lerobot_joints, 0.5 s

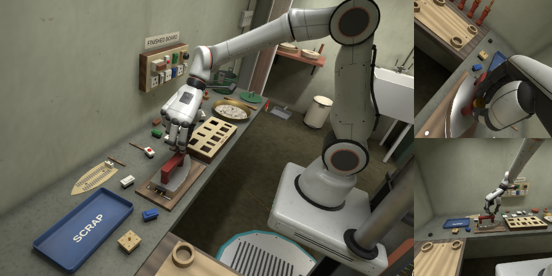R joints 1 16 109 21 75 -136, 536 122 144, 2 0 -100, -2 100 0, 18, tips 22 48 176, 34 87 178, 8 87 178, -14 60 80, -31 59 72. Torso joints 487. Camera 256 733 642, 26 -79 -56, -89 -41 17
{"j1.pos": 1.2, "j2.pos": 15.9, "j3.pos": 108.6, "j4.pos": 20.9, "j5.pos": 75.3, "j6.pos": -136.1, "grip.pos": 13, "thumb_x.pos": 21.6, "thumb_y.pos": 47.7, "thumb_z.pos": 176.5, "index_x.pos": 33.9, "index_y.pos": 87.2, "index_z.pos": 178.0, "middle_x.pos": 8.3, "middle_y.pos": 86.7, "middle_z.pos": 177.6, "ring_x.pos": -14.2, "ring_y.pos": 59.8, "ring_z.pos": 79.9, "little_x.pos": -31.1, "little_y.pos": 59.1, "little_z.pos": 72.2, "t1.pos": 486.8}

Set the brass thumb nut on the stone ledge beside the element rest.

{"j1.pos": 1.1, "j2.pos": 16.1, "j3.pos": 107.9, "j4.pos": 20.1, "j5.pos": 76.2, "j6.pos": -135.8, "grip.pos": 3, "thumb_x.pos": 22.5, "thumb_y.pos": 56.5, "thumb_z.pos": 173.5, "index_x.pos": 32.9, "index_y.pos": 82.1, "index_z.pos": 176.0, "middle_x.pos": 8.3, "middle_y.pos": 81.7, "middle_z.pos": 175.6, "ring_x.pos": -14.3, "ring_y.pos": 60.3, "ring_z.pos": 79.5, "little_x.pos": -30.6, "little_y.pos": 59.1, "little_z.pos": 72.0, "t1.pos": 486.8}
